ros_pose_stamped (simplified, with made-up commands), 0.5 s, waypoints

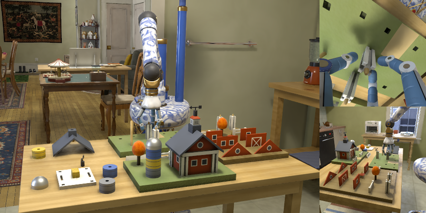R 471 15 62, 0 1 -100, -38 92 1, 37, tips 0 -40 145, 17 10 146, -17 10 147. Base. Camera 2021 96 488, -98 -3 -21, -3 100 2
pose: {position: {x: 0.4710, y: 0.0146, z: 0.0624}, orientation: {x: -0.194, y: 0.981, z: 0.006, w: 0.001}}
gripper: {position: 0.0370}
thumb: {thumb_x: 0.0000, thumb_y: -0.0399, thumb_z: 0.1453}
index: {index_x: 0.0170, index_y: 0.0095, index_z: 0.1464}
middle: {middle_x: -0.0175, middle_y: 0.0099, middle_z: 0.1466}
base: {forward: 0.0000, left: 0.0000, turn_left: 0.000}

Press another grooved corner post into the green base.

pose: {position: {x: 0.4710, y: 0.0146, z: 0.0742}, orientation: {x: -0.194, y: 0.981, z: 0.006, w: 0.001}}
gripper: {position: 0.0344}
thumb: {thumb_x: 0.0000, thumb_y: -0.0376, thumb_z: 0.1469}
index: {index_x: 0.0161, index_y: 0.0095, index_z: 0.1463}
middle: {middle_x: -0.0166, middle_y: 0.0100, middle_z: 0.1466}
